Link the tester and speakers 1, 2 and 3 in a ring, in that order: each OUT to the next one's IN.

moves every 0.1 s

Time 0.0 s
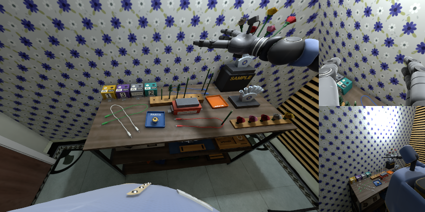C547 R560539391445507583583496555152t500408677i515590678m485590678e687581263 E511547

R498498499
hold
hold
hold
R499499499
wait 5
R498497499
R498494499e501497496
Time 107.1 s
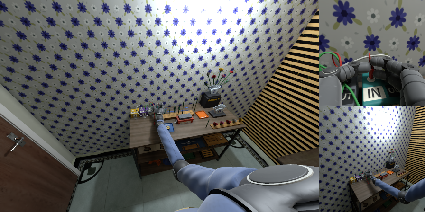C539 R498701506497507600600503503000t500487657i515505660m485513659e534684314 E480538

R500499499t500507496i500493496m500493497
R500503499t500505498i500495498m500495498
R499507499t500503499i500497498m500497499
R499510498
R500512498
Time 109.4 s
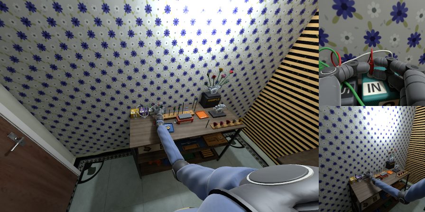C539 R498704506497508600600502503009t500483658i515514660m485513659e533684315 E480538

R500492500501507501500i500503500m500506501
R498492501501508501500t500498500
R498493502501508500500m500501500
Rm500499500
hold
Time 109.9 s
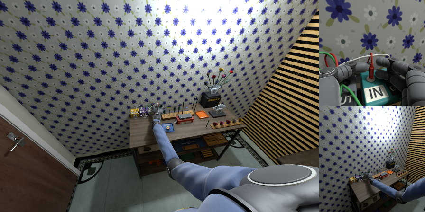C539 R499702506508507599600502492015t500480658i515517660m485518660e525681316 E480538

hold
R500497499m500499500
Rt500501500
hold
Rt500504500i500496500m500496500
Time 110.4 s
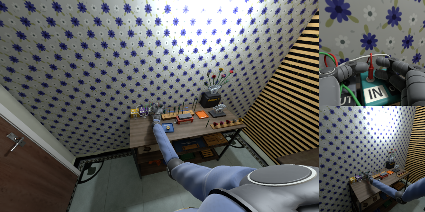C539 R499702507508507599600502491014t500481658i515517660m485517660e525681316 E480538

Rt500505500i500495500m500495500
Ri500495500m500495500
Rt500499500i500495500m500500499
Ri500495500m500500499
Ri500495500
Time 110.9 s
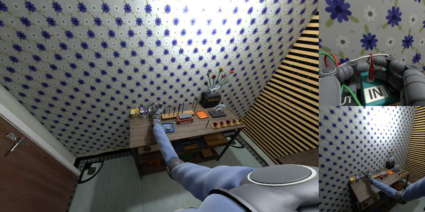C539 R499702506508507599600502491008t500483659i515511660m485515661e525681316 E480538

Ri500495500
Ri500494500
Rt500501500i500497499
Rt500508496i500495496m500494497
Rt500515492i500490493m500489495
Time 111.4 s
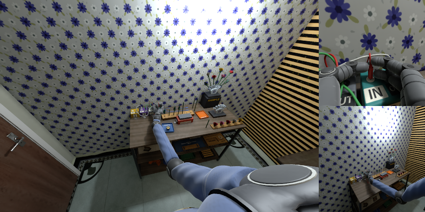C539 R499702507508507599600502491006t500482659i515507661m485514660e524681316 E480538

Rt500519488i500486490m500486492
Rt500518489i500485491m500486493
Rt500518489m500485492
Ri500485491
Rt500519488i500484490m500484491
Rt500520487i500483489m500483491
R499500499t500521486i500482488m500482490
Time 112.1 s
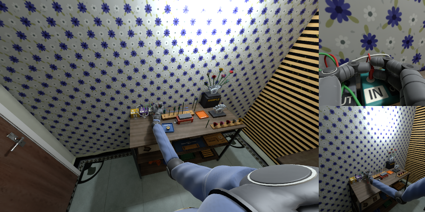C539 R499702507508507599600502491001t500486657i515505659m485513659e524681316 E480538

R499503499
R499508498m500481490
R499512498
R499515499
R499514499
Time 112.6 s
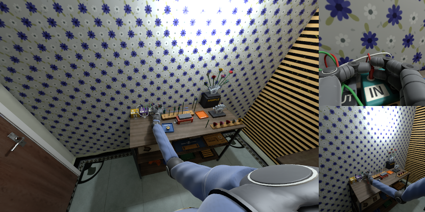C539 R498703508508506599600502491000t500486657i515505659m485513660e524680318 E480538

R500515498
R500517498
R500518498
hold
hold
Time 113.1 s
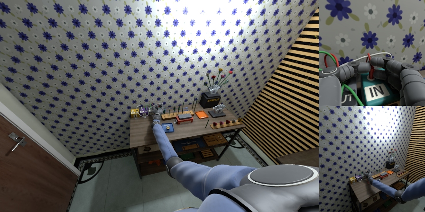C539 R498704509508506599600502491001t500486657i515505659m485513660e523680320 E480538

R500517498
hold
hold
R500512498t500519488i500485490m500483490
R500508497t500509494i500496495m500492495
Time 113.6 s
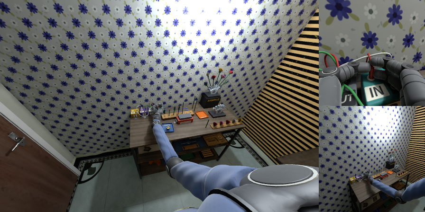C539 R498703508508507599600502491001t500486657i515505659m485513660e524680319 E480538

R500505497t500498500i500509500m500502499
R500503496t500494502i500513501m500505501
R500500492t500493502i500513501m500505501
R499494488t500494502m500505501
R498492478500500501500i500503500m500505501
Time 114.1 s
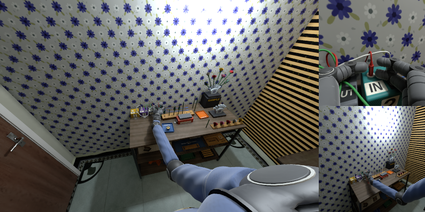C539 R498703503508508599600502491019t500479659i515520660m485519660e524682313 E480538

R496490470497500503500t500497500
R493489464490499506500t500500499i500499500m500499500
R492490463482498509500t500502500e493509472
R490496467476498512500t500502500e486503483
R489502471472498513500e479496496
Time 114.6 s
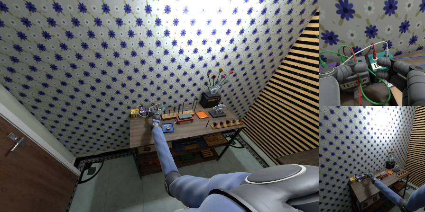C539 R494701486502538593598516491018t500479659i515519660m485519660e521688299 E480538

R488509469469499512500e476492504
R486513463468499511500e478491509
R485514454467500510500e486492512
R486512448468502508500e502493519
R486508449468503505500e526493534
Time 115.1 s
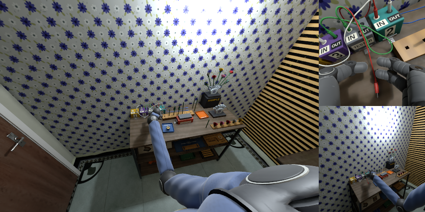C539 R487710461491581558594526478018t500479659i515519660m485519660e513686300 E480538

R488507455468504502500e547490551
R492508467471503500500e550482558
R497509480474502497500e537478556
R499507490479502497500
R500503496485501497500
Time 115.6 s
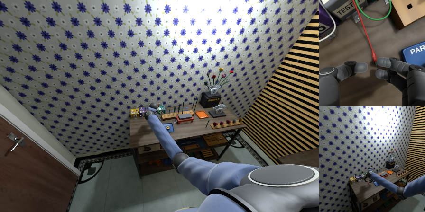C539 R483715447496598518593511465018t500479659i515519660m485519660e534679323 E480538

R500500498491500498500
hold
hold
R500498500
hold
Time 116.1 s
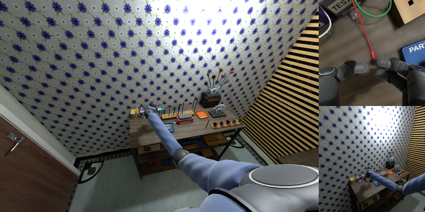C539 R484715447497599513593508464018t500479659i515519660m485519660e535676328 E480538

hold
R500504503500494499500
R501509506500488498500
R501512508500485497500
R502513510500484496500
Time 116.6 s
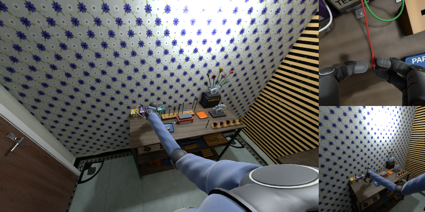C539 R485720450498599512598504482018t500479659i515519660m485519660e531675328 E480538

R501514508500485496500
R501513506501488497500
R500510503
R500507501501498499500
R500503499
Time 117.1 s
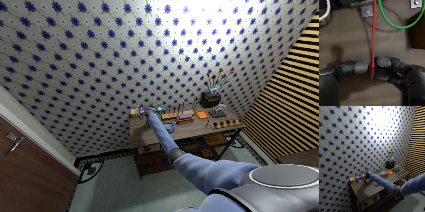C539 R485726453500599511600500496018t500479659i515519660m485519660e528675327 E480538

hold
hold
hold
R500500499
R500501499
R500501499
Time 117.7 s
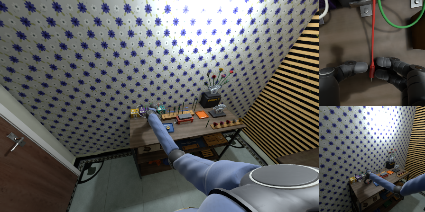C539 R485727453500599512600500497017t500479659i515519660m485519659e528675327 E480538

R499501499t500504500i500496500m500496500
Ri500495500m500496501
Rt500504500i500495500m500496501
Rt500504500i500495500m500497501
R499500498i500495500m500496501
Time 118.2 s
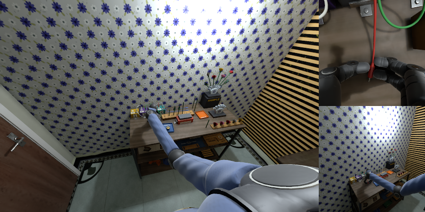C539 R485727454500599512600500497007t500484659i515513660m485514659e527675328 E480538

Rt500499500i500495500m500501501
R499501498i500495500m500502501
Rt500501499i500499499m500500501
Rt500503499m500499501
R500501499497500500500i500500499
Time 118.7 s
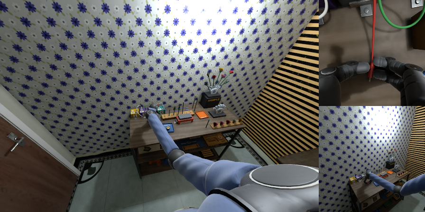C539 R485727454500599512600500497006t500484658i515511660m485514659e527675328 E480538

R500501499494500501500
R499501500492500501500
R499501500493500500500
R499501499496500500500
hold
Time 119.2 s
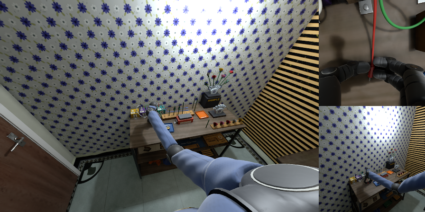C539 R485728454499600500600501497006t500485658i515512660m485514660e525670333 E480538

hold
R499495498502500500500t500507497i500495498m500495498
R498490498506500500500t500514492i500489494m500489494
R495483500511501500500t500521486i500482489m500482490
R489477502516501500500t500521485i500481488m500482489
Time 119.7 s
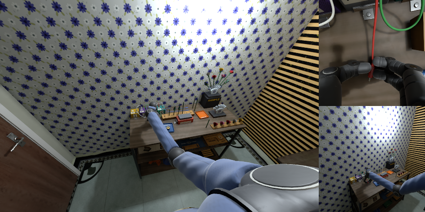C539 R484723454500599512600501496001t500487657i515510659m485512659e527673329 E480538

R481474505523500500500i500482489
R474472509528500501500t500520486i500482489m500482490
R466472512531501501500
R460473514532501501500
R455476515533499501500e477513464
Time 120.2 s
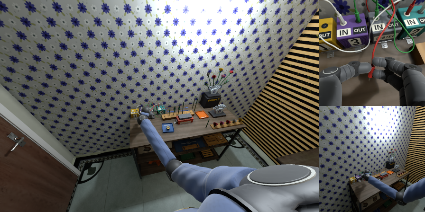C539 R467708463498580561600504497001t500487657i515510659m485512659e523682314 E480538

R450479517534497502500e481511468
R447483520533495502500e487507478
R448485524532493502500e493502492
R453486529532491501500e500497507
R460485534532491500500t500519488i500484491m500483491e502491520
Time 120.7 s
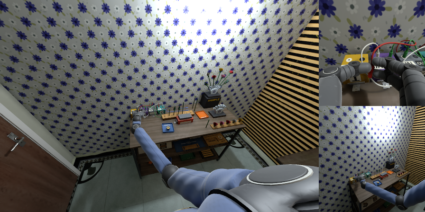C539 R441699478489533594599504510001t500487657i515509659m485512659e517684307 E480538

R470487534527492500500t500517489i500485492m500485492e499486528
R479489531520494500500t500515491i500487493m500487493e495483530
R488493525513496500500t500513492i500488494m500488494e493483527
R493496518507498500500t500511494i500490495m500490495e493486521
R498497509t500509495i500492496m500492496
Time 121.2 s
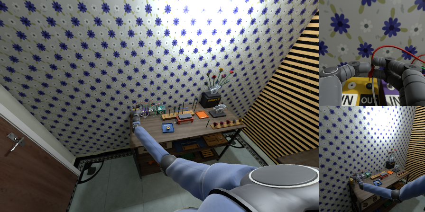C539 R433694492482507598598500518002t500487658i515510660m485512660e515676319 E480538

R500498502t500507497i500493497m500493497
R500498500t500505498i500495498m500495498
Rt500503498i500497498m500497498
Rt500505498i500496498m500496498
R499499498t500505497
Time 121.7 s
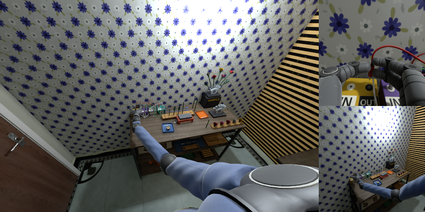C539 R433694493482507598598500518002t500486659i515510661m485512660e514676320 E480538

R498504496501499496500
R498509495501499493500t500506497i500495497m500495498
R499508496501500495500
R499505498t500507496i500494496m500494497
R499504498
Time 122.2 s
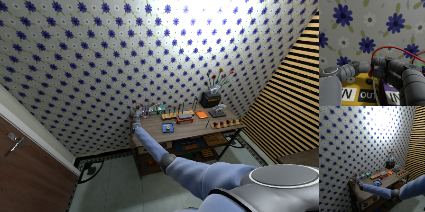C539 R432698492482507598598493518002t500486659i515510661m485512661e514676320 E480538

R499502499
R499501499t500508495i500493496m500493496
R499500500
R499501500t500509495i500492496m500492496
R500501500
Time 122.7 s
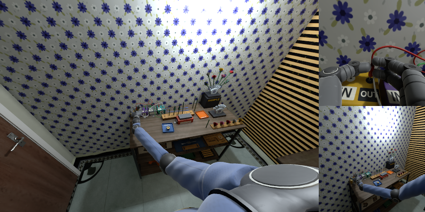C539 R432700492482507598598493518002t500487659i515509661m485512661e514675321 E480538

Rt500510494i500492495m500491495
R499500498
R499500497
R500500497t500512493i500491495m500490495
hold
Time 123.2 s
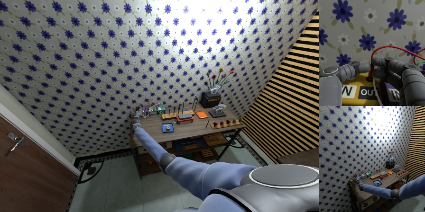C539 R432701492482507598598493518002t500487659i515509660m485512661e514675321 E480538

hold
Rt500513492i500490494m500489494
hold
Rt500514491i500489494m500488493
hold
hold
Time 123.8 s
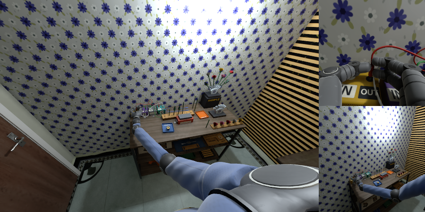C539 R432701492482507598598493518001t500487659i515509660m485512661e514675321 E480538

Rt500515490i500488493m500487493
hold
Rt500516489i500487492m500486492
hold
Rt500517488
hold
Rt500518488i500486492m500485491
hold
Rt500519487i500485491m500484491
hold
R500500497500500499500t500520486m500483490
R500502495
R500504495t500521485i500484490m500482489
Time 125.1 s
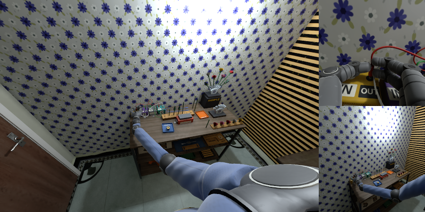C539 R432701491482507598598493518001t500487660i515508660m485512661e514675320 E480538

R500506496
R500506497t500522484i500483490m500481488
R500506497
R500507497t500523483i500482489m500480487
R500509497
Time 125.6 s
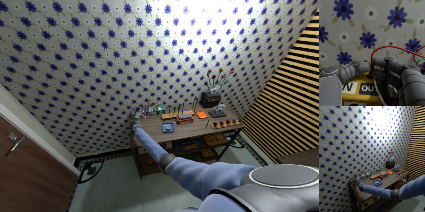C539 R432703492482507598598493518001t500487660i515508660m485512661e513675321 E480538

R500510497
R500510497t500524482i500481488m500479487
R500510496
R500512496
R500513496
